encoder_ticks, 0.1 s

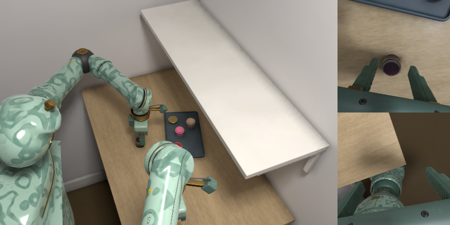R joints 144 42 -95 106 -101 128 -159, 432 -182 324, 0 0 -100, 0 -100 0, 110. L joints 97 63 -89 122 119 -107 82, 444 274 54, 0 1 -100, -20 -98 -1, 55. Torso joints 217. Base. Camera 348 -500 1033, 17 65 -74, 97 -24 1
3683,2522,966,3253,900,3507,237,110,3154,2761,1040,3439,3401,828,2983,55,217,0,0,2048

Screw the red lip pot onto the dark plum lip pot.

3683,2523,967,3253,900,3507,237,110,3195,2697,1023,3361,3433,820,3147,55,217,0,0,2048
